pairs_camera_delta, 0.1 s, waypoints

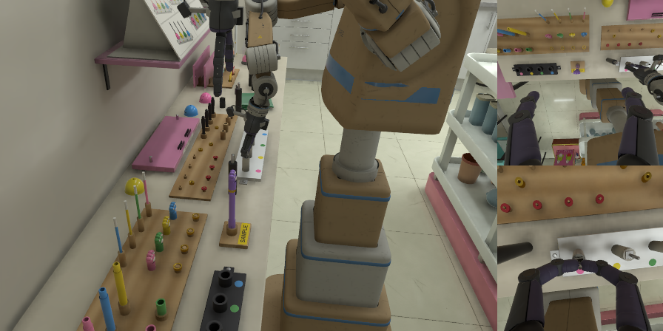R -8 -36 1227, -22 79 57, 25 -52 82, 0, tips 0 -9 130, 0 7 130. L -50 -180 810, -3 85 52, 11 -52 85, 126, tips 0 75 146, 0 -74 147. Base. Camera 677, 3 -85 -52

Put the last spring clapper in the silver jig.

R: position x=-1 y=+7 z=+4 rotation rx=+0.0 ry=-2.5 rz=-1.2 grip=-1 thumb thumb_x=+0 thumb_y=+3 thumb_z=-2 index index_x=+0 index_y=-6 index_z=-3 | L: position x=+0 y=+0 z=+0 rotation rx=-0.1 ry=-0.1 rz=+0.1 | base forward=+0 left=+1 turn_left=+0.0
